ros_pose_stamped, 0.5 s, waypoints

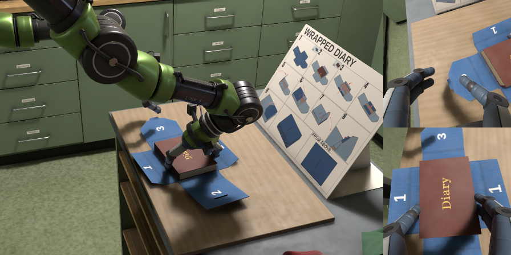R 517 -52 35, -9 48 -87, 98 20 0, 98, tips 0 -57 146, 12 58 147, -12 58 147. L 481 163 86, 55 2 -83, -23 -96 -17, 47, tips 0 32 145, 12 -32 147, -12 -32 146. Base. Camera 214 -1104 799, 24 82 -52, 96 -26 3
right_pose: {position: {x: 0.5169, y: -0.0516, z: 0.0353}, orientation: {x: -0.612, y: -0.750, z: -0.160, w: 0.193}}
right_gripper: {position: 0.0975}
right_thumb: {thumb_x: 0.0000, thumb_y: -0.0566, thumb_z: 0.1458}
right_index: {index_x: 0.0115, index_y: 0.0580, index_z: 0.1473}
right_middle: {middle_x: -0.0115, middle_y: 0.0580, middle_z: 0.1470}
left_pose: {position: {x: 0.4813, y: 0.1625, z: 0.0860}, orientation: {x: -0.948, y: 0.137, z: -0.284, w: 0.049}}
left_gripper: {position: 0.0466}
left_thumb: {thumb_x: 0.0000, thumb_y: 0.0320, thumb_z: 0.1446}
left_index: {index_x: 0.0115, index_y: -0.0316, index_z: 0.1468}
left_middle: {middle_x: -0.0115, middle_y: -0.0320, middle_z: 0.1460}
base: {forward: 0.0000, left: 0.0000, turn_left: 0.000}

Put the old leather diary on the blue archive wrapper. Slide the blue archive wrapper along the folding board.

right_pose: {position: {x: 0.5168, y: -0.0517, z: 0.0352}, orientation: {x: -0.617, y: -0.746, z: -0.161, w: 0.193}}
right_gripper: {position: 0.1050}
right_thumb: {thumb_x: 0.0000, thumb_y: -0.0611, thumb_z: 0.1457}
right_index: {index_x: 0.0115, index_y: 0.0621, index_z: 0.1473}
right_middle: {middle_x: -0.0115, middle_y: 0.0620, middle_z: 0.1470}
left_pose: {position: {x: 0.4824, y: 0.1627, z: 0.0864}, orientation: {x: -0.948, y: 0.137, z: -0.284, w: 0.049}}
left_gripper: {position: 0.0501}
left_thumb: {thumb_x: 0.0000, thumb_y: 0.0343, thumb_z: 0.1448}
left_index: {index_x: 0.0115, index_y: -0.0333, index_z: 0.1464}
left_middle: {middle_x: -0.0115, middle_y: -0.0332, middle_z: 0.1462}
base: {forward: 0.0002, left: 0.0001, turn_left: 0.000}
